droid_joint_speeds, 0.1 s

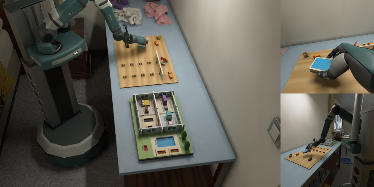R joints -71 50 112 -39 60, 227 603 82, -33 65 -69, 89 46 0, 31, tips 15 15 124, 15 78 125, 6 44 68. Torso joints 668. Base. Camera 1364 -522 1214, -50 48 -72, 69 72 0

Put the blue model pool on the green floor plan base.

[0.35, -0.28, 0.31, -0.03, 0.02, 0.83, 0.000, 0.000, 0.000, 0.000, 0.000, 0.000, 0.000, 0.000, -0.011, 0.000, 0.000, 0.000, 0.00]
